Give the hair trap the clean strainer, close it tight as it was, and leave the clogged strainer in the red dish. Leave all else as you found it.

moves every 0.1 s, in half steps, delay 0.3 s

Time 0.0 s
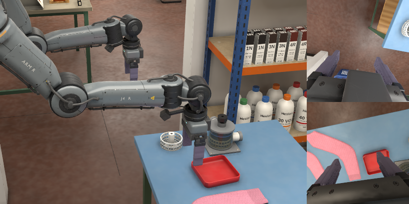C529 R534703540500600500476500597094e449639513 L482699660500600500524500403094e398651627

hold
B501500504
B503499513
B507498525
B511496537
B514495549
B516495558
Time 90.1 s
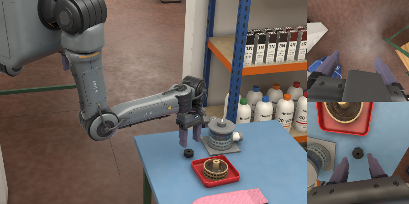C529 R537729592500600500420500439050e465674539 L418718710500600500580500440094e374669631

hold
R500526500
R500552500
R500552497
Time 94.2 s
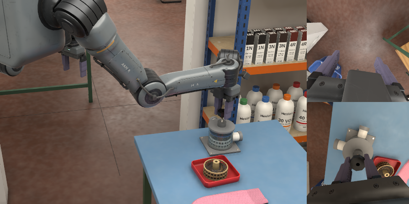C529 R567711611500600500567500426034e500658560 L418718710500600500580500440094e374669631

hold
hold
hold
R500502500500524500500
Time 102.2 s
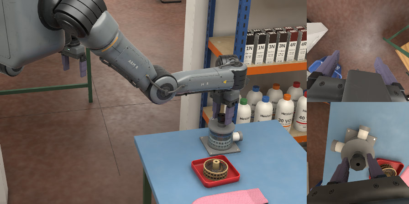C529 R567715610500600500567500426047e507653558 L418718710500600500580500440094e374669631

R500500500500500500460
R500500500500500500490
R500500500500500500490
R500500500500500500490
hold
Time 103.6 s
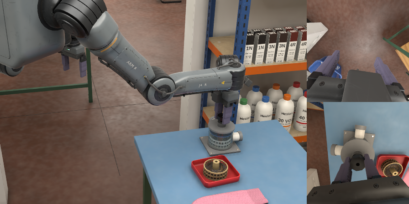C529 R567715610500600500545500411034e506654559 L418718710500600500580500440094e374669631

R500500500500610500500
R500500500500610500500
R500500500500610500500
R500500500500610500500
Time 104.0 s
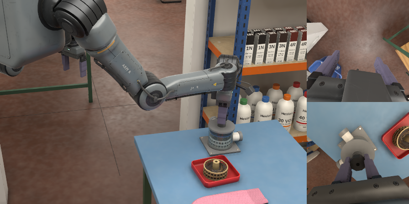C529 R567715611500600500456500410034e498659558 L418718710500600500580500440094e374669631

R500500500500610500500
R500500500500610500500
R499500498500608500500
R499500498500608500500
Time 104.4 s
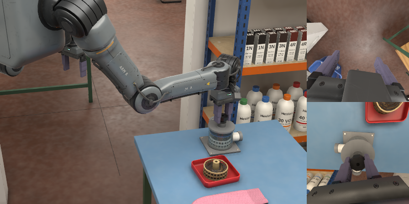C529 R567715611500600500407500463034e496661558 L418718710500600500580500440094e374669631

R499500498500610500500
R499500498500610500500
R499500498500610500500
R499500498500610500500
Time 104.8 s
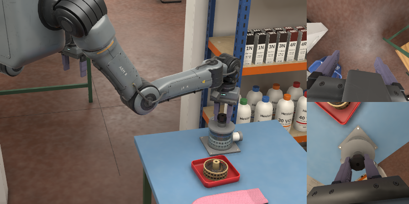C529 R567715611500600500415500553034e494662557 L418718710500600500580500440094e374669631

R497500500500610500500
R497500500500608500500
R497500500500608500500
R497502500500610500500e511484521
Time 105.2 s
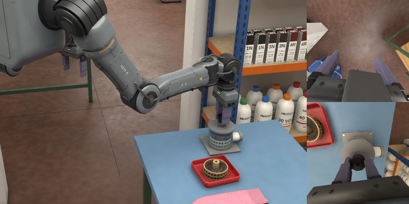C529 R567715610500600500473500596034e494662558 L419718710500600500580500440094e374669631

R498502501500610500500
R498502501500610500500
R498502501500608500500
R498502501500608500500
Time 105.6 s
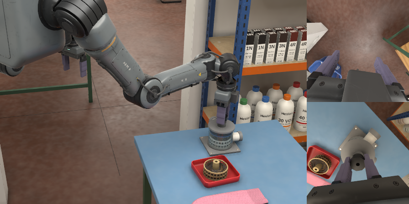C529 R567715610500600500561500579034e497658562 L419718710500600500580500440094e374669631

R498502501500610500500
R498502501500610500500e503486520
R498502501500610500500e500498503
R498502501500606500500e499502498
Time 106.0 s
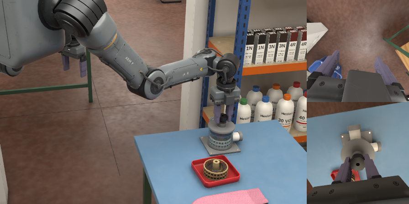C529 R567715610500600500598500518034e498655567 L418718710500600500580500440094e374669631

R500502500500588500500e500500500
R500500500500564500513e499500498
R501500502500534500500
hold
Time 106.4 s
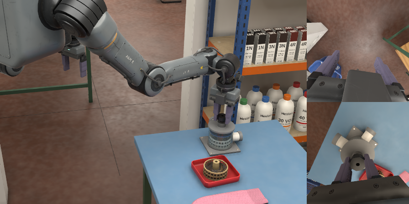C529 R567715610500600500581500442034e499653569 L418718710500600500580500440094e374669631

hold
hold
hold
R500500500500496500500
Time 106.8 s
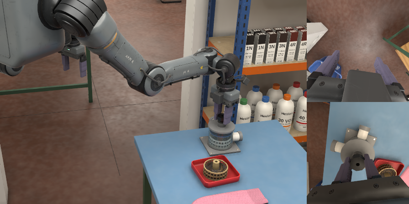C529 R567715610500600500567500425036e499653570 L418718710500600500580500440094e374669631

R500500500500476500500
R500500500500450500500
R499500498500422500500
R499502498500402500500
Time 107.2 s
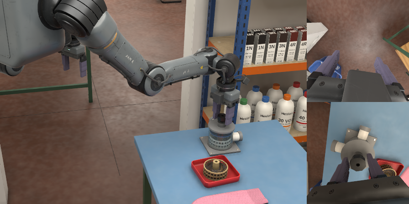C529 R567715611500600500569500428047e499653570 L418718710500600500580500440094e374669631

R500502500500392500500
R500500500500390500500
R500500500500390500500
R500500500501392502500
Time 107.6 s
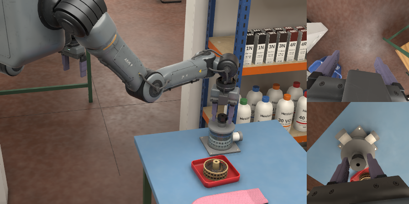C529 R567716610500600499598500482047e498656565 L418718710500600500580500440094e374669631

R500500500501392502500
R500498500502390499500
R500500500502390499500
R500502500500390500500
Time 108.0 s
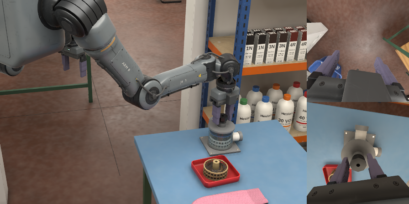C529 R567715610500600499579501561047e496660560 L418718710500600500580500440094e374669631

R501500502500392500500
R500500500501392502500
R499500498500392500500
R500500500500390500500
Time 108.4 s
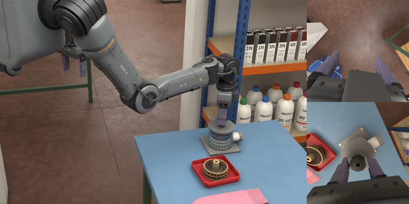C529 R567715610500600500507500600047e494662558 L418718710500600500580500440094e374669631

R500500500500390500500
R501500502500392500500
R500500500500390500500
R500500500500390500500
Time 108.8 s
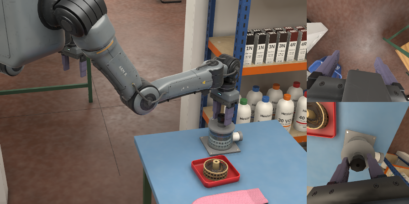C529 R567715610500600500431500572047e494662557 L418718710500600500580500440094e374669631

R500500500500392500500
R500500500498392501500
R502500499498390501500
R500498500500390500500
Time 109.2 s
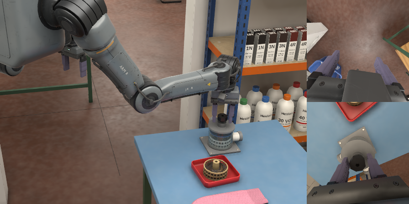C529 R567716610500600500400500497047e496661557 L418718710500600500580500440094e374669631

R500498500500390500500e535478503
R500500500500392500500
R503500500501392502500e533478500
R500500500500392503500e516488501
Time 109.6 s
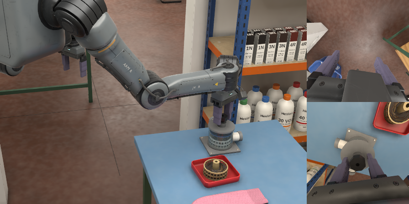C529 R567715610500600500435500424047e501658558 L418718710500600500580500440094e374669631

R497500500500390500500e503496500
R498500501500394500500e502498499
R500500500500412500500e500500500
R501500502500436500500e500500500
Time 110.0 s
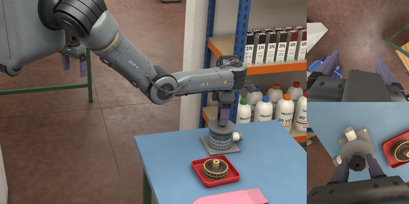C529 R567715610500600500523500403047e507653558 L418718710500600500580500440094e374669631

R500500500500466500500
hold
hold
R500500500500500500460
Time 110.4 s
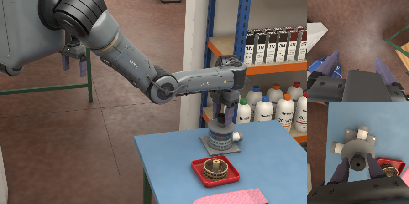C529 R567716611500600500566500424047e507653558 L418718710500600500580500440094e374669631

R500502500500500500460
R500500500500500500460
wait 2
R500500500500500500463
hold
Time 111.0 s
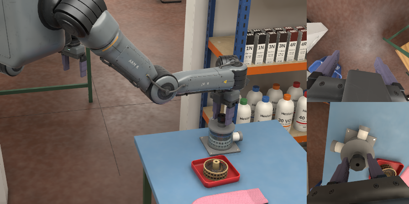C529 R567715610500600500567500426045e508653558 L418718710500600500580500440094e374669631

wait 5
R500500500500524500500
R500500500500552500500
R500500500500580500500
R500500500500600500500
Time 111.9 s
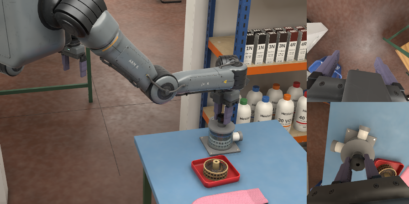C529 R567715610500600500565500424034e508653558 L418718710500600500580500440094e374669631

R500500500500608500500
R500500500500610500500
R500500500500610500500
R500500500500610500500
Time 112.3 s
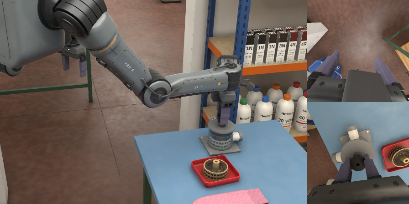C529 R567715610500600500507500400034e503656558 L418718710500600500580500440094e374669631

R500500500500610500500
R500500500500610500500
R500500500500610500500
R500500500500610500500
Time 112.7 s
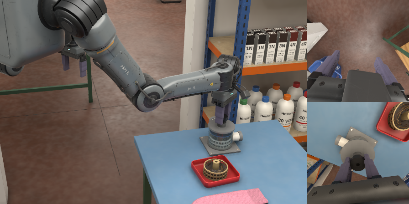C529 R567715610500600500423500436034e497660558 L418718710500600500580500440094e374669631

R500502500500610500500
R500502500500608500500
R500502500500608500500
R500502500500610500500
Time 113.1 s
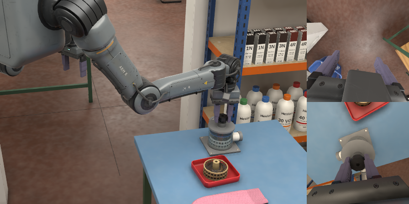C529 R567715611500600500400500504034e495662557 L418718710500600500580500440094e374669631

R500502500500610500500
R500502500500610500500
R500502500500610500500
R500502500500610500500
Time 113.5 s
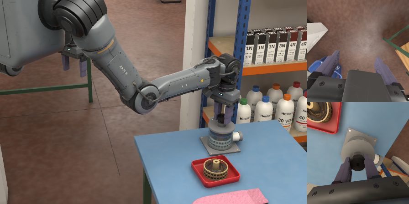C529 R567716610500600500436500577034e494662557 L418718710500600500580500440094e374669631

R500502500500608500500
R500502500500608500500
R498502501500610500500
R498502501500610500500e513480530
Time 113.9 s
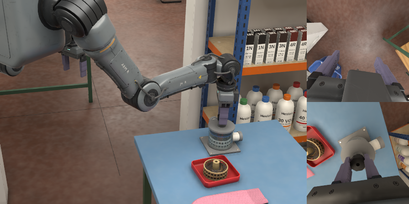C529 R567716610500600500524500597034e495660560 L418718710500600500580500440094e374669631

R498502501500610500500
R498502501500610500500
R498502501500610500500
R498502501500610500500e504484522
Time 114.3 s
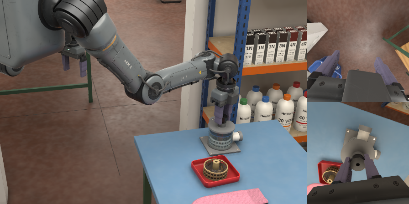C529 R567716610500600500582500557034e497658564 L419718710500600500580500440094e374669631

R498502501500610500500e501496504
R500502500500606500500e499502498
R500502500500588500500e499500498
R500502500500564500513e499500498
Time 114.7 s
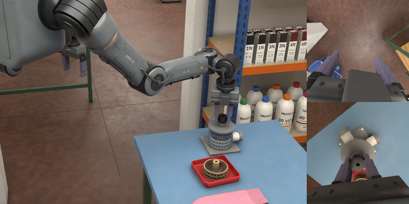C529 R567716610500600500597500477034e499653570 L419718710500600500580500440094e374669631

R500502500500534500500
hold
hold
hold
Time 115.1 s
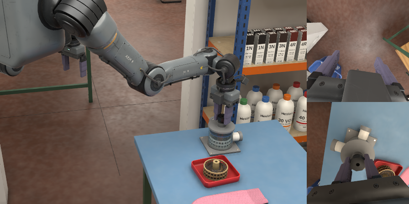C529 R567716610500600500568500427034e499653570 L418718710500600500580500440094e374669631

hold
R500498500500496500500
R500498500500476500500
R500500500500450500500
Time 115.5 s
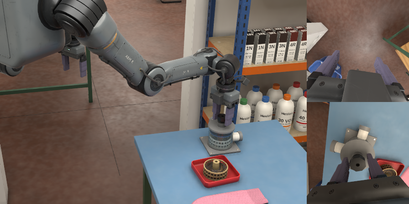C529 R567716610500600500567500426047e499653570 L418718710500600500580500440094e374669631

R500500500500422500500
R500500500500402500500
R500500500500392500500
R500500500500390500500
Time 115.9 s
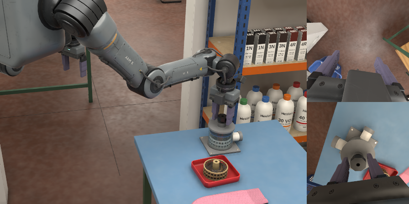C529 R567716611500600500584500446047e498655568 L418718710500600500580500440094e374669631

R500500500501390502500
R500500500501390502500
R500500500500392500500
R500500500502392499500
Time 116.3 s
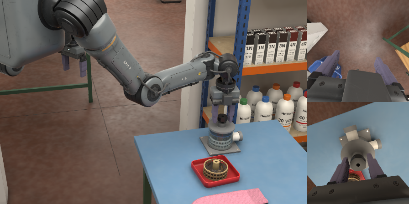C529 R567716611500600499597500524047e496659562 L418718710500600500580500440094e374669631

R502502499501390502500
R500500500500392500500
R501498502500392500500
R500500500500390500500
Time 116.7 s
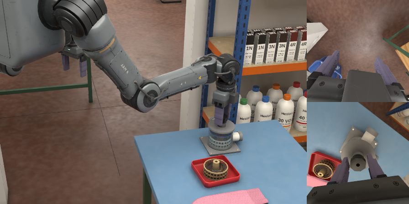C529 R567716610500600500547500588047e494661558 L418718710500600500580500440094e374669631

R500502500500390500500
R500502500500390500500
R500500500501392502500
R500498500501392502500
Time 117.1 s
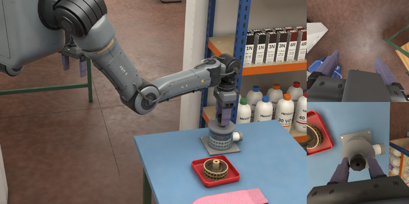C529 R567716610500600500466500594047e494662557 L418718710500600500580500440094e374669631

R500500500500390500500
R500500500500390500500
R500500500500392500500
R500498500500392500500
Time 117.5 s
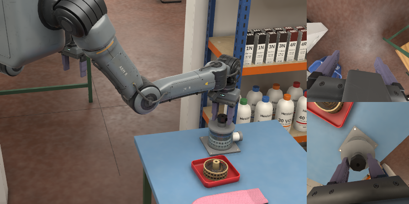C529 R567716610500600500408500538047e495662557 L418718710500600500580500440094e374669631

R500500500500390500500
R500500500500390500500e534478504
R500500500500392500500
R503498500500392500500
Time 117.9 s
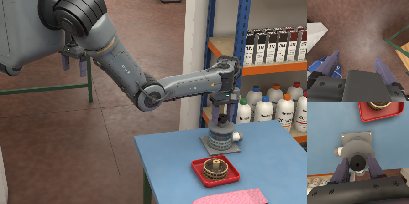C529 R567716610500600500410500457047e498660558 L418718710500600500580500440094e374669631

R500500500498390501500e530478500
R500500500498390501500e513490500
R497500500501392502500e504496499
R498500501501394502500e503498500
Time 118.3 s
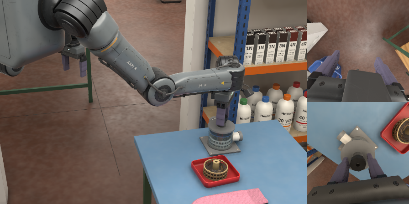C529 R567716610501600500471500404047e506655558 L418718710500600500580500440094e374669631

R501500502500412500500e498502501
R500500500500436500500
R499500498500466500500e502500499
R502500499
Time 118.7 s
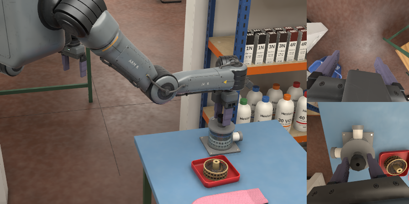C529 R567716610500600500549500413047e508653558 L418718710500600500580500440094e374669631

hold
R498500501500500500460
R500500500500500500460
R500500500500500500460
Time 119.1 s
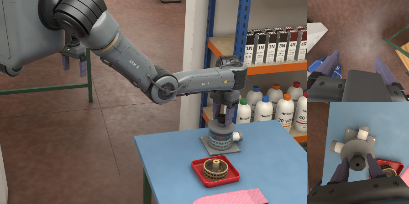C529 R567716610500600500567500426047e508653558 L418718710500600500580500440094e374669631

R500500500500500500460
R500500500500500500490
R500500500500500500490
R500500500500500500490
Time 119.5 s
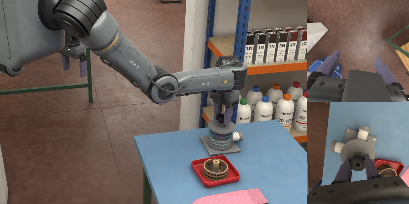C529 R567716610500600500567500426035e508653558 L418718710500600500580500440094e374669631

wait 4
R500500500500524500500
R500500500500552500500
R500500500500578500500
R500500500500598500500
R500500500500608500500
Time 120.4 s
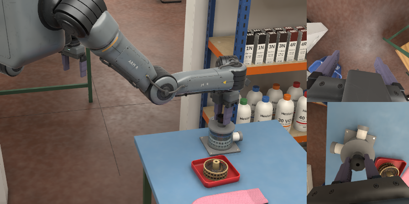C529 R567716610500600500557500418034e507654558 L418718710500600500580500440094e374669631

R500500500500610500500
R500500500500608500500
R500500500500608500500
R500500500500608500500
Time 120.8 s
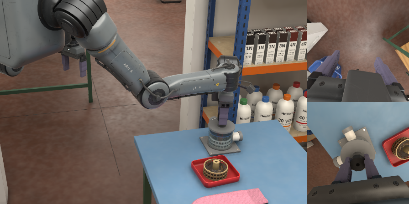C529 R567716610500600500477500403034e500658558 L418718710500600500580500440094e374669631

R500500500500608500500
R500500500500608500500
R500500500500608500500
R500500500500610500500
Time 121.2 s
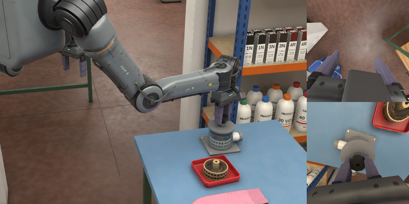C529 R567716611500600500413500451034e496661557 L418718710500600500580500440094e374669631

R500500500500608500500
R499500498500608500500
R499500498500608500500
R499500498500608500500
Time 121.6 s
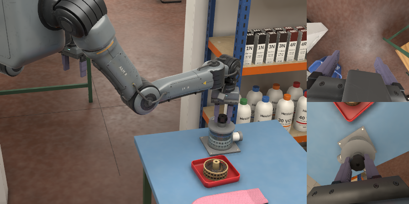C529 R567716611500600500402500521034e494662557 L418718710500600500580500440094e374669631

R499500498500608500500
R499500498500608500500
R497500500500608500500
R497500500500608500500
